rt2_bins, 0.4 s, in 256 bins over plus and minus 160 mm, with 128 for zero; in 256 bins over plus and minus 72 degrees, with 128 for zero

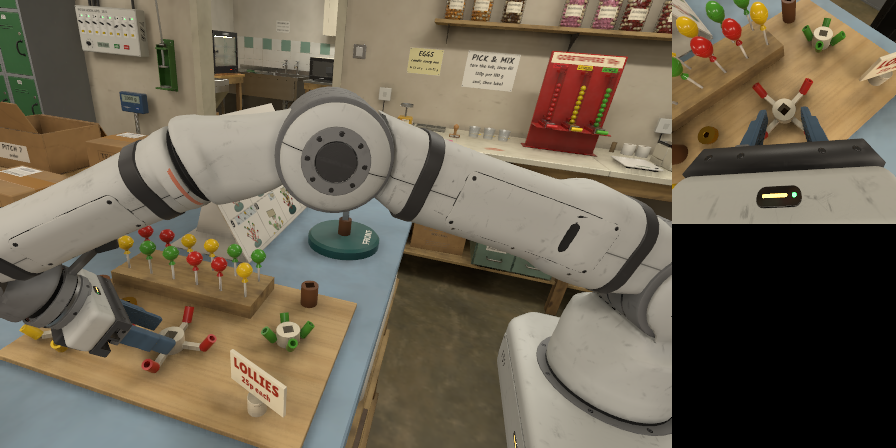R 653 130 43, -39 -59 -71, -83 56 0, 48. Base. Camera 322 466 421, 23 -88 -42, -95 -29 8

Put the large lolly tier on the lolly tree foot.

0 123 120 118 128 128 128 145 128 128 128
